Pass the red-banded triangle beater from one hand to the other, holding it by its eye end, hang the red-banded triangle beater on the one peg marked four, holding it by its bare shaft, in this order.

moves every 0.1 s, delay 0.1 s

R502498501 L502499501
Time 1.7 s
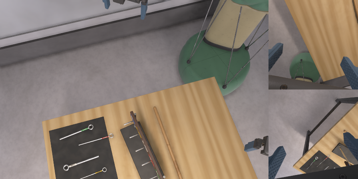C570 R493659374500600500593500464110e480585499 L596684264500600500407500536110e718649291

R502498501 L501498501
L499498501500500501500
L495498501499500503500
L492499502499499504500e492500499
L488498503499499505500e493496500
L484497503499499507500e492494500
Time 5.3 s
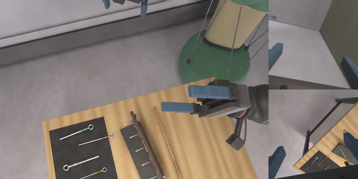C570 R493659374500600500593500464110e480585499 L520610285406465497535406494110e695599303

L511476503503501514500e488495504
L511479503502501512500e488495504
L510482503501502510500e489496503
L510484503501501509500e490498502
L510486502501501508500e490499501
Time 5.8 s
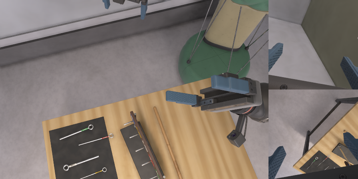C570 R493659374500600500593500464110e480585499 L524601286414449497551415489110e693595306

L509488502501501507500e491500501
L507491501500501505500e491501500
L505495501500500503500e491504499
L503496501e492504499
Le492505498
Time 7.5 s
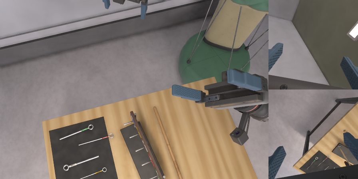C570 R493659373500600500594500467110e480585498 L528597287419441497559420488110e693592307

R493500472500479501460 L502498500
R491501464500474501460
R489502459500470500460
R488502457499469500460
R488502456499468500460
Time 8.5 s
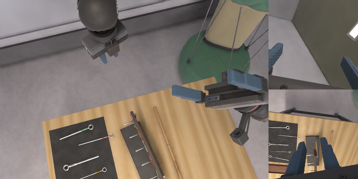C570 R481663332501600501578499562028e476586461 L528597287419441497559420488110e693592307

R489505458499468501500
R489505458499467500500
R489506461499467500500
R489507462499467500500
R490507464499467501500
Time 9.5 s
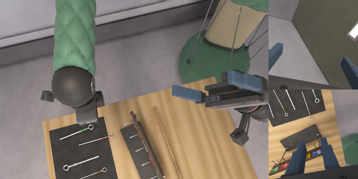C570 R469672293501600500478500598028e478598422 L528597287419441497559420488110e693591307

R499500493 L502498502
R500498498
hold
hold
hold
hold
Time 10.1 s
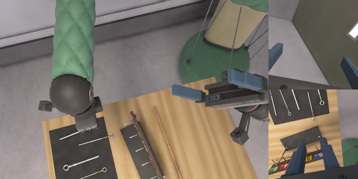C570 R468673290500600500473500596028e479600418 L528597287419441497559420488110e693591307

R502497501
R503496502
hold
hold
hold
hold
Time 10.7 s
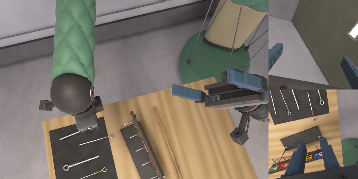C570 R468672291500600500473500596028e479600418 L528597287419441497559420488110e693591307

R502500501 L502500500
R502503501e504510487 L502503501e491512498
R501508501e504516487 L502508501e491516498
R501512501e503522487 L502513501e491522498
R501516501e502525488 L502516501e492525497
R502520501e502527488 L502521501e492529496
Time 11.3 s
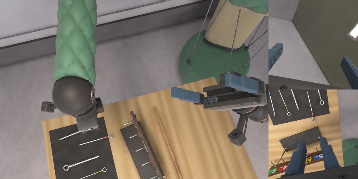C570 R468677291500600500473500596028e479605418 L528602287419441497559420488110e693597307

R502524501e502529487 L502525501e491531496
R502524501e502529487 L502524501e491531496
R502522501e502530488 L502522501e491530497
R501520501e502529488 L502520501e492529497
R501520501e502528488 L502520501e492529497
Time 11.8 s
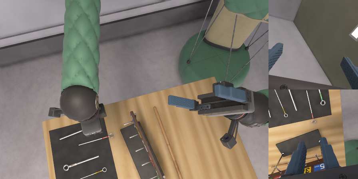C570 R468689291500600500473500596028e479615418 L528613287419441497559420488110e693607307

R501519501e503527488 L502519501e492528497
R502518501e503527488 L502519501e492528497
R502520501e502529488 L502521501e492529497
R501519501e502528488 L501520501e492528497
R501518501e503527488 L501518501e492527497
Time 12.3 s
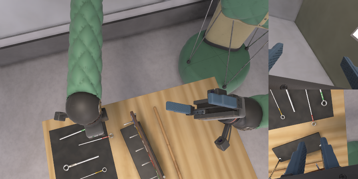C570 R468701291500600500473500596028e479626418 L528625287419441497559420488110e693619307

R502519501e503527488 L502519501e492528497
R502519501e502528488 L502519501e492528497
R501518501e502528488 L502519501e492527497
R501520501e502528488 L502520501e492528497
R501519501e503527488 L502519501e492528497
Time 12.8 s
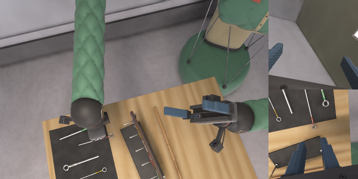C570 R468713291500600500473500596028e479640417 L528637287419441497559420488110e693632307

R502520501e503528489 L502520500e492528497
R502519500e502528489 L502520500e492528497
R501518501e502527489 L501519501e492527497
R501518501e502527489 L501518501e492527497
R501518501e502526489 L502518501e493527498
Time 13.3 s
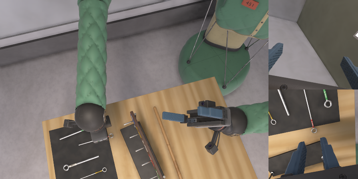C570 R468723291500600500473500596028e479649417 L528647287419441497559420488110e693641307

R502520501e502528489 L502520501e493528498
R501520500e502528489 L502520501e493528497
R501519501e502527489 L501519501e493527497
R501518501e502526489 L502519501e493527497
R502518501e502526490 L502519501e493527498
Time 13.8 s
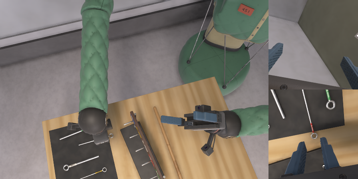C570 R468734291500600500473500596028e479660417 L528658287419441497559420488110e693652307

R502517501e503527490 L502517501e493527498
R501512501e503525490 L501513501e493524499
R501507501e503519490 L501508501e493518499
R501502501 L502502501
hold
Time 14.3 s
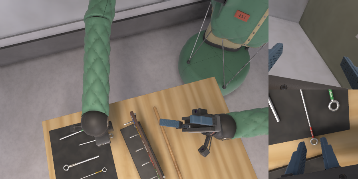C570 R468742291500600500473500596028e480669417 L528666287419441497559420488110e693661307

hold
hold
hold
R501501500
R500508499
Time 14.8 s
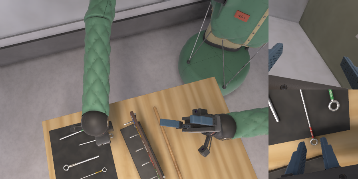C570 R468742291500600500473500596028e480669417 L528667287419441497559420488110e693661307

R499516498
R499522498
R500523499
R501519500
R501514501
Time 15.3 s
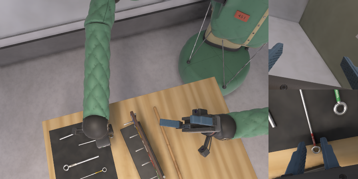C570 R468753290500600500473500596028e479674415 L528667287419441497559420488110e693661307

R501508501
R501505501
hold
R501504501
hold
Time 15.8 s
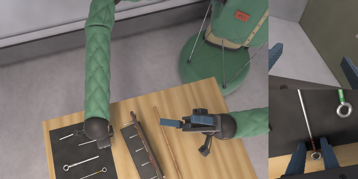C570 R468755290500600500473500596028e478675415 L528666287419441497559420488110e693661307

hold
R501501501500500500500 L501499501
R501499501
hold
hold
R501499501500500500472
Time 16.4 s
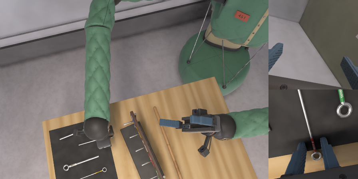C570 R468755290500600500473500596028e478675415 L528667287419441497559420488110e693662307

hold
hold
hold
hold
hold
R501497500 L501498501500500501460
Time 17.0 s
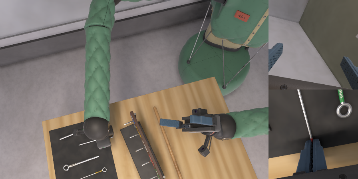C570 R467755290500600500473500596002e478674415 L528667287419441497559420488110e693661307

R500489501 L501499502501501502460
R498478502499499499500 L500500504502502503460
R496463503498498498500 L500502506503502504460
R495454504498497496500 L499503508504503505460
R497448505497495494500 L499505509505504506460
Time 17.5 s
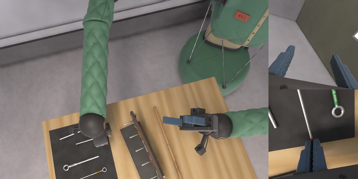C570 R466745290502600499471502596002e478673417 L527668288422437497562423484058e691664306

R500445507495493492500 L499508510505504507500
R504446509494493491500 L499510511505504507500
R507445510494492490500 L499510512505505507500e482523492
R511445512494492490500 L500511512505505507500e482523493
R515447513494492490500 L500512512505505507500e482525493
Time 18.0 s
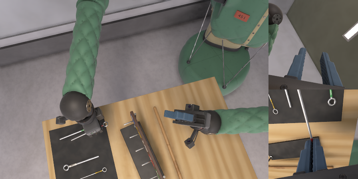C570 R467715295520597490460518590002e476668427 L526673294430428497569434471029e686674302

R520448515493491490500 L499513512505505507500e481528492
R524451516494491490500 L499511512505506508500e481527493
R530452517494491489500 L499512512505506508500
R534456517494492489500 L500511512505506507500
R538460518494492489500 L499509511506506506500
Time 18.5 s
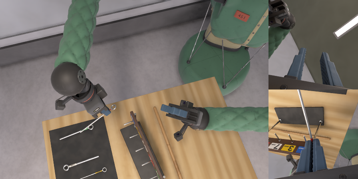C570 R478693302537591484452534581002e475666434 L525680299439421496573445459029e680683299

R543463519494491490500 L498508511506506506500
R547469518494491490500 L498506510505506507500
R549474516494492490500 L498503508505506506500
R552479515494493491500 L497501507505506505500
R554482515495493491500 L496499506505506505500e482514501
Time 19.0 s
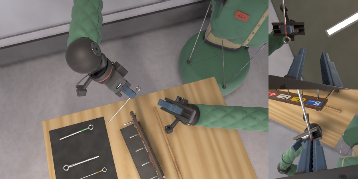C570 R504676311557580481448553567002e472667444 L523684305448415494573459445029e673695298

R549487513496494492500 L497497505504505505500
R543492510497495493500 L497496504503504504500
R534495507497496495500 L498496503503503503500
R523497505498497497500 L499496502502502502500
R511498503
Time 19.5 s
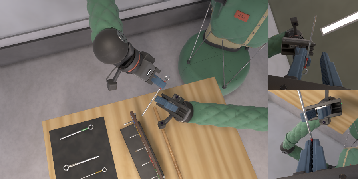C570 R522672316566573481449562560002e471668446 L521683306452412492571467438029e669697298

hold
hold
L498492501498500498500
L494485501497501496500
R502498501 L491479501498501497500
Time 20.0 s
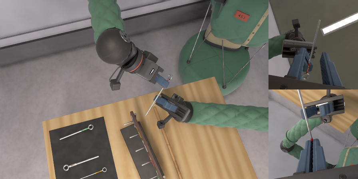C570 R524672316566572481449562559002e471668447 L519680306450413494570464438029e669695299

L491479500e489493505
L492484500e489495505
L495487500
hold
L501496500
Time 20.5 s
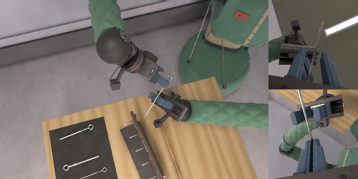C570 R524672316566572481449562559002e471668446 L515673306449414495569463438029e666691301

hold
L502498501500500500471
hold
hold
hold
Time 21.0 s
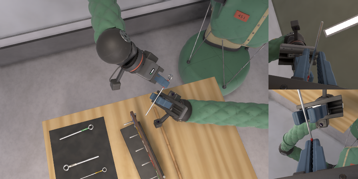C570 R524672316566572481449562559002e471668447 L515673306449414495569463438006e667691301

hold
hold
L501499501
hold
hold
R502498501500500500526
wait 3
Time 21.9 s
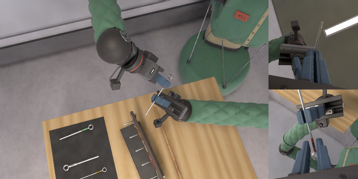C570 R524672316566573481449562560024e471668447 L515674306449414495569463438003e666691301

hold
hold
R498495501 L504501499500498498500
R493489503 L509508497500496494500
R489485504 L514516495499491489500
R489485504 L518524491499486483500e527487497
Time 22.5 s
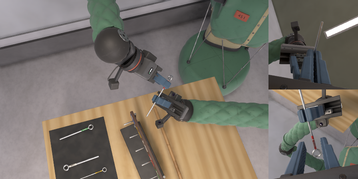C570 R522670316566572481449562560028e471668447 L516675305446416494569460440003e669690300

R491489503 L518531490499482478500e529481499
R494494502 L517536488500480475500e526478502
R497498500 L515541486500479473500e521478504
R499501499 L514544484500479473500e512475508
R501501499 L511544483500480473500e502473511
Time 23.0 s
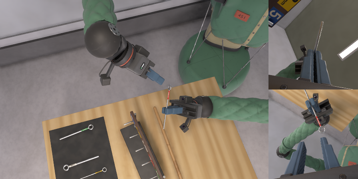C570 R517666317566573481449562560028e471667447 L524693299423442473564433462003e684679300

L509544482500479474500e491471514
L505543480500479474500e480469518
L502541479500479473500
R501499501 L498536479500480474500
L495529480500482478500
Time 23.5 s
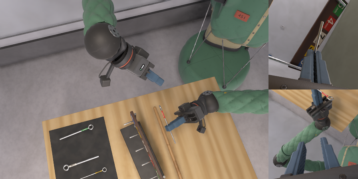C570 R517667317566573482449562560028e471668447 L528718288420483442532407483003e677659311

L493522483500485482500
L494513488500489488500e470496512
R503498500 L497506493500493493500e483505502
R503498500 Le491509497
hold
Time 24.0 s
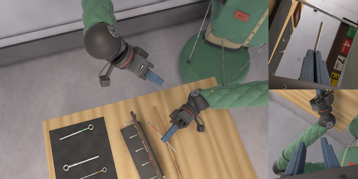C570 R517667317566572481449562560028e471667447 L525728281432501427512401488003e667654317

hold
hold
hold
hold
L501498500
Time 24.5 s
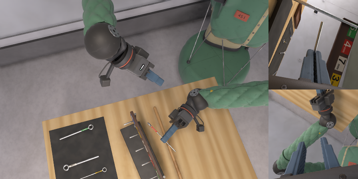C570 R517667317566573481449562560028e471667447 L525728281432501427511401488003e667655317

R502498501
hold
hold
hold
L494498495
L486499490501500501500
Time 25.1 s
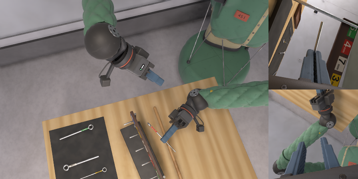C570 R518667317566573481449562560028e471667447 L524728280432501427511401488003e666655317

L478500484505500505500
L473501480510500510500
L474502479515500515500
L476503481519500518500
L479502482520500520500
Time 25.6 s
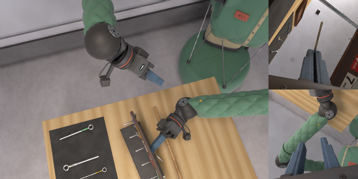C570 R517667317566573482449562560028e471667447 L512729271432503426527408472003e662665312

R502498501 L479502483520500521500
L481502483520500521500
L484501484520500520500
L487500485520501520500
L490499486520501521500
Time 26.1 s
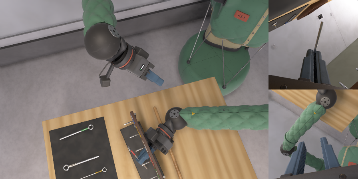C570 R517667317566573481449562560028e471667447 L501731262431506428555439443003e660687304

L494498488520500521500
L498496490519500520500
L502495493519500519500
L506494495516500516500e504528494
L507494498512500513500e503521496
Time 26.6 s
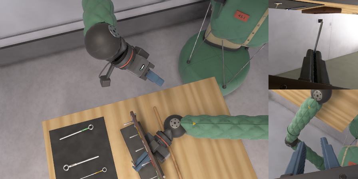C570 R517667317566573481449562560028e471667447 L499731256429507430569485429003e663706298

L506494500508500509500e500515498
L503496501505500505500e499514499
L502497500e497509500
hold
hold
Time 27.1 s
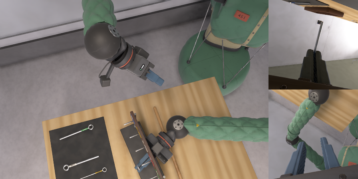C570 R517667317566573481449562560028e471667447 L500730256428507431569500428003e666712296

L503498502
L506499504
L509500505
L510500505
L510499505
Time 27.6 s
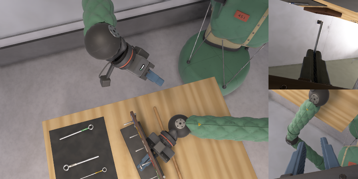C570 R518667317566573481449562560028e471667447 L503730257428506431570500428003e669712296

L510499505
L510500505
L510501504
L508501503
L505501503
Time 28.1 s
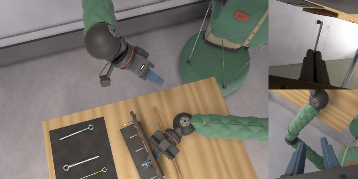C570 R517667317566573481449562560028e471667447 L507731259428506431570500428003e672712295

hold
L502499501
hold
hold
L501499500500500500522
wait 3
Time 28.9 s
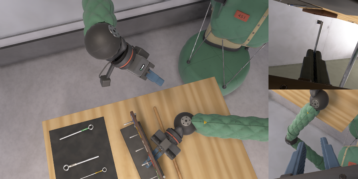C570 R517667317566573481449562560028e471667447 L508732260428506431569500428004e673712294

hold
hold
L505497504
L511497510
L519497517
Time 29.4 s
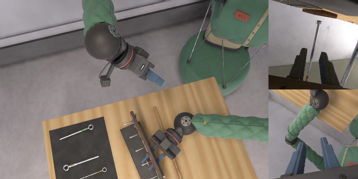C570 R517667317566573481449562560028e471667447 L508732260428507431569500428025e674712294

L526496524
L530494529
L533492532e522495497
L531490530e520493498
L528488527e517492499
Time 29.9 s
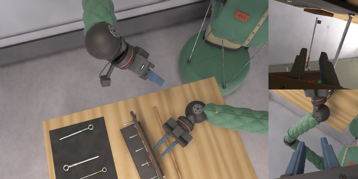C570 R518667317566573481449562560028e471667447 L521730272428506431569500428025e685710292

L521487520e514495499
L513486513e507495500
L507489506
hold
hold
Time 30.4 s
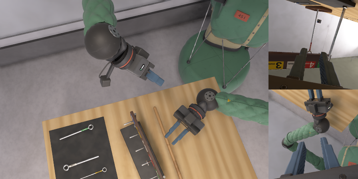C570 R517667317566573481449562560028e471668447 L530724281428506431569500428025e692705292

hold
hold
hold
hold
hold
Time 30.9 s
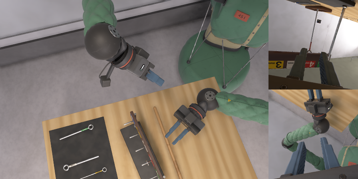C570 R518667317566573482449562560028e471668447 L531724281428507431570500428025e693705292

hold
hold
hold
hold
hold
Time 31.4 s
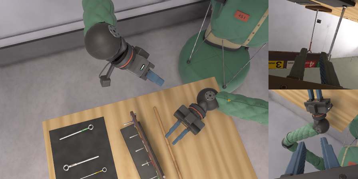C570 R518667317566573482449562560028e471668447 L531724281428507431569500428025e693705292

done
